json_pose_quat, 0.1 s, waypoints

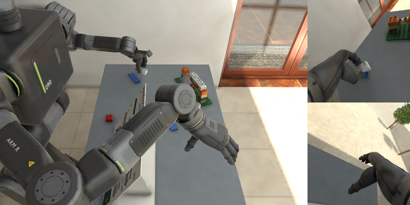R 566 -146 1095, 0 0 -100, 100 0 0, 96, tips 15 -12 123, 21 106 124, 4 106 125, -13 107 122, -28 104 102. L 242 518 862, -1 0 -100, -24 -97 0, 26, tips 16 -28 124, 24 -69 125, 7 -69 125, -10 -43 56, -21 -38 54. Base. Camera 478 -599 1688, -11 72 -69, 99 15 0
{"right": {"position": [0.566, -0.146, 1.095], "rotation": [0.002, 0.706, 0.708, 0.000], "gripper": 0.096, "thumb": [0.015, -0.012, 0.123], "index": [0.021, 0.106, 0.124], "middle": [0.004, 0.106, 0.125], "ring": [-0.013, 0.107, 0.122], "little": [-0.028, 0.104, 0.102]}, "left": {"position": [0.242, 0.518, 0.862], "rotation": [0.000, -0.993, 0.119, 0.004], "gripper": 0.026, "thumb": [0.016, -0.028, 0.124], "index": [0.024, -0.069, 0.125], "middle": [0.007, -0.069, 0.125], "ring": [-0.010, -0.043, 0.056], "little": [-0.021, -0.038, 0.054]}, "base": [0.000, 0.000, 0.000]}

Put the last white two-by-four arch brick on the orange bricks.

{"right": {"rotation": [0.000, 0.707, 0.707, -0.001]}, "left": {"position": [0.338, 0.534, 0.883], "rotation": [-0.003, -0.963, 0.269, -0.002], "gripper": 0.011, "thumb": [0.018, -0.055, 0.113], "index": [0.022, -0.053, 0.121], "middle": [0.006, -0.054, 0.120], "little": [-0.020, -0.038, 0.054]}, "base": [0.001, 0.000, 0.000]}
